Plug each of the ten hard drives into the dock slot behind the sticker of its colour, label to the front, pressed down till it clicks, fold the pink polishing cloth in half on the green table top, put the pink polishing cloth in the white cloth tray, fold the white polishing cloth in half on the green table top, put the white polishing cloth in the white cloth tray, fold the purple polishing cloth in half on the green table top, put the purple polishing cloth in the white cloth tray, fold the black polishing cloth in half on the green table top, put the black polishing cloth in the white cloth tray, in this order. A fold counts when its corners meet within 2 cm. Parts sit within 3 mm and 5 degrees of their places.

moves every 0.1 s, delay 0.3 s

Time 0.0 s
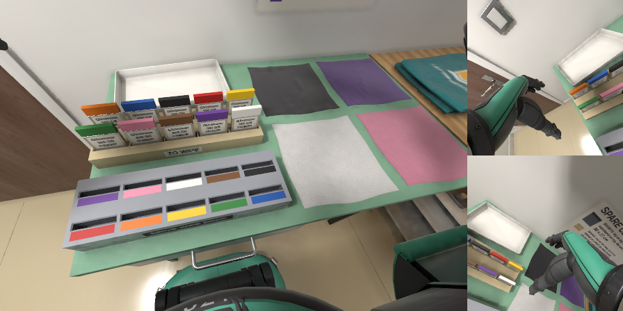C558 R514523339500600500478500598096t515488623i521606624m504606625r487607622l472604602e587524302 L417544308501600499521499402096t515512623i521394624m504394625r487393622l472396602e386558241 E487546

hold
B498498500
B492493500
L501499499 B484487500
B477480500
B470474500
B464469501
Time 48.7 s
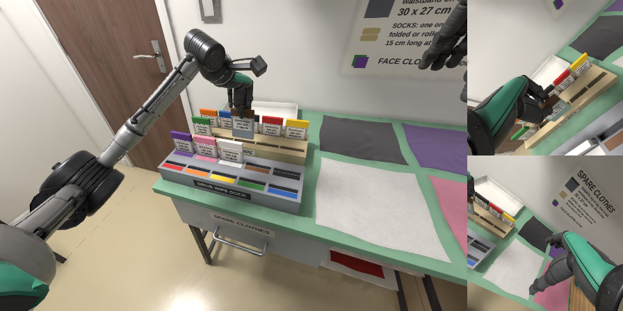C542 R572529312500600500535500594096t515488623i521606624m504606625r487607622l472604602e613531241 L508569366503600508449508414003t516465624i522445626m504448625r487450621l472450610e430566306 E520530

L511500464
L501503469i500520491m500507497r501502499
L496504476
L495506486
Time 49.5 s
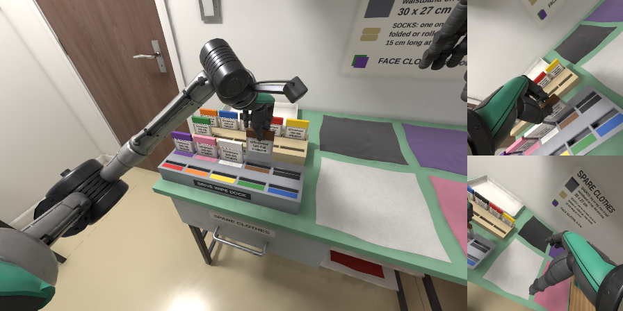C542 R572529312500600500535500594096t515488623i521606624m504606625r487607622l472604602e613531241 L515571343503600507449508414003t516465624i521445626m504448625r488451621l472450610e430569304 E520530

hold
L500500500499501500500
L500502500498503499500
L500503500498504499500
L499504500498503499500t500471487r500502499
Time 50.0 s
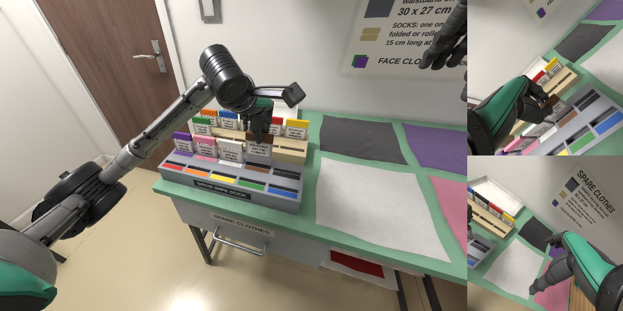C542 R572529312500600500535500594096t515488623i521606624m504606625r487607622l472604602e613531241 L515572343503600506449507414003t516465624i521445626m504448625r488451621l472450610e429570304 E520530

L499505500
L499506500
L500506500500501500500
L500506500
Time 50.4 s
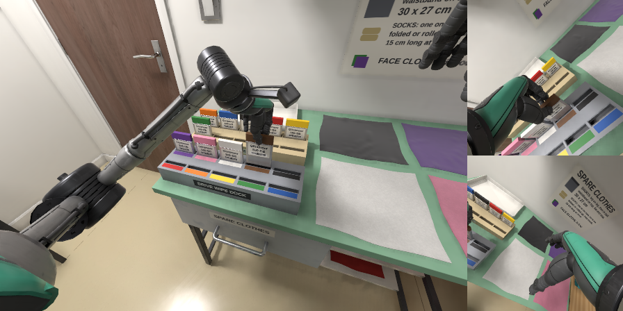C542 R572529312500600500535500594096t515488623i521606624m504606625r487607622l472604602e613531241 L515574343505600503446506416003t516465624i521446626m504448625r488450621l472450610e428570303 E520530

L500504499
hold
hold
L501503500
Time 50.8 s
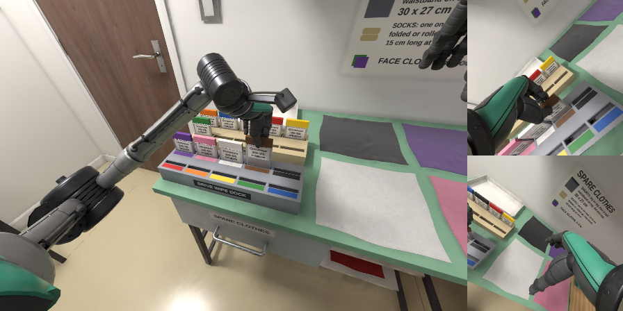C542 R572529312500600500535500594096t515488623i521606624m504606625r487607622l472604602e613531241 L515576343505600504445506417003t516465624i521446626m504448625r488450621l472450610e428571302 E520530

hold
L501502499500499501500
L502500499499498501500
L502499499499498502500
L502499500500498502500
